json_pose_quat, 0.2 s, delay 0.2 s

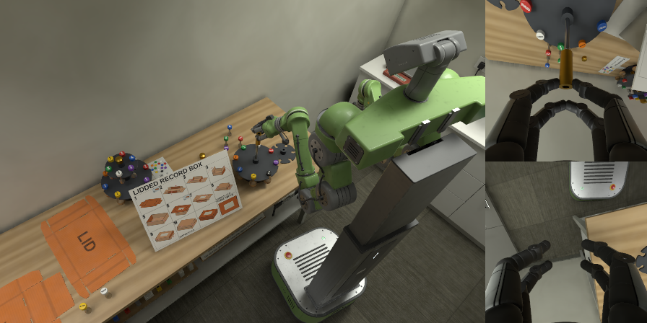R 373 -265 148, 0 0 -100, 0 100 0, 46, tips 18 -31 146, 18 31 147, -18 31 147, -18 -31 147. L 436 249 296, 63 26 -73, -39 92 0, 13, tips 18 14 146, 18 -15 146, -18 -5 142, -18 5 142. Base. Camera -383 772 1324, 54 -30 -79, -44 -90 4
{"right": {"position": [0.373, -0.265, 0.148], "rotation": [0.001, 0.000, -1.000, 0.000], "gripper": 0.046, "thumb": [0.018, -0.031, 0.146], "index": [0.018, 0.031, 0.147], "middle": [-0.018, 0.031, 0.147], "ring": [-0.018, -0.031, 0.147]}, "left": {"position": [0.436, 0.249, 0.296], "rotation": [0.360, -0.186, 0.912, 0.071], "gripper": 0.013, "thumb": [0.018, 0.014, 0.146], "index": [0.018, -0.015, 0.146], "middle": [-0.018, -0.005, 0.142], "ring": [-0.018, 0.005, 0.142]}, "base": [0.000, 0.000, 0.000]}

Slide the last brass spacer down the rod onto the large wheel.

{"left": {"position": [0.436, 0.249, 0.285], "gripper": 0.000, "thumb": [0.018, -0.016, 0.129], "index": [0.018, 0.027, 0.118], "middle": [-0.018, 0.025, 0.121], "ring": [-0.018, -0.024, 0.121]}}
